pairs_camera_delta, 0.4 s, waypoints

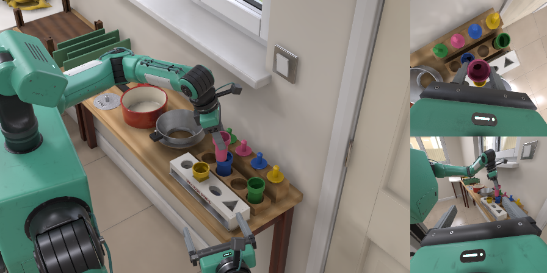R 18 197 1242, -27 -57 78, 96 -25 15, 110. L 47 7 1623, 33 72 61, -1 65 -76, 50. Camera 1238, 0 -77 -64

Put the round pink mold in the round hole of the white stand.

R: position x=+0 y=+0 z=+0 rotation rx=-0.1 ry=+0.1 rz=-0.1 | L: position x=-83 y=-14 z=+29 rotation rx=-0.1 ry=+0.0 rz=+0.1 grip=-3
